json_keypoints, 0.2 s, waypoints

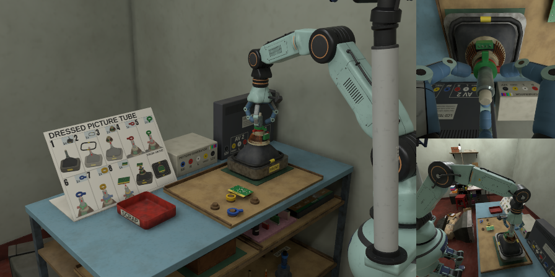R 564 -138 202, -1 0 -100, 53 85 0, 46, tips 0 -31 133, 27 15 132, -27 15 133. Base. Camera -415 1086 722, 67 -65 -35, -70 -72 0
{"arm": {"points": [565.0, -138.6, 321.7, 546.4, -165.9, 201.7, 581.1, -110.2, 201.6], "thumb": [0.0, -30.9, 132.6], "index": [26.8, 15.3, 132.2], "middle": [-26.8, 15.1, 132.6]}, "base": [0.0, 0.0, 0.000]}

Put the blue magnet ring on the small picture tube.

{"arm": {"points": [562.2, -133.7, 360.7, 543.2, -160.8, 240.8, 578.7, -105.4, 240.7], "thumb": [0.0, -31.0, 132.7], "index": [26.9, 15.2, 132.1], "middle": [-26.8, 15.3, 132.6]}}
